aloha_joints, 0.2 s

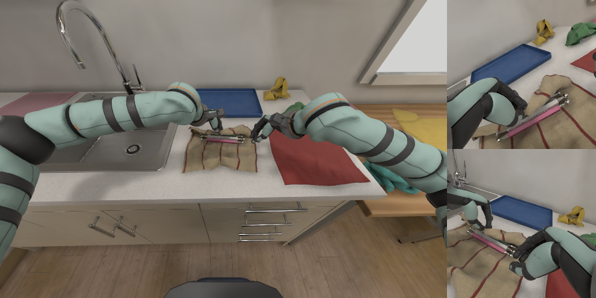R joints 68 61 -39 124 83 -85 111, 521 -93 986, 2 52 -85, 100 -4 0, 7, tips 13 30 104, 18 48 105, 4 52 105. L joints 94 50 -70 103 81 -72 105, 579 11 960, -3 -38 -93, -100 6 1, 0, tips 6 -41 101, 17 -39 103, 4 -48 107. Torso joints 178. Base. Head 0 35. Camera 191 -1 1294, 68 0 -73, 0 -100 0
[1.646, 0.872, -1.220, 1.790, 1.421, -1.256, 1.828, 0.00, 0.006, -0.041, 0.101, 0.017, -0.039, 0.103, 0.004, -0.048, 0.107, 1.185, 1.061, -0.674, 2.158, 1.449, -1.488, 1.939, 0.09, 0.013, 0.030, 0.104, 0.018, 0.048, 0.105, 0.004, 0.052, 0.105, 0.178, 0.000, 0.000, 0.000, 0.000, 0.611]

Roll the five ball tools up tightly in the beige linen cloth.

[1.643, 0.873, -1.221, 1.794, 1.420, -1.256, 1.830, 0.00, 0.014, -0.049, 0.099, 0.017, -0.037, 0.102, 0.004, -0.040, 0.103, 1.186, 1.060, -0.675, 2.156, 1.449, -1.489, 1.939, 0.00, 0.013, 0.037, 0.102, 0.018, 0.044, 0.104, 0.004, 0.049, 0.104, 0.178, 0.000, 0.000, 0.000, 0.001, 0.611]
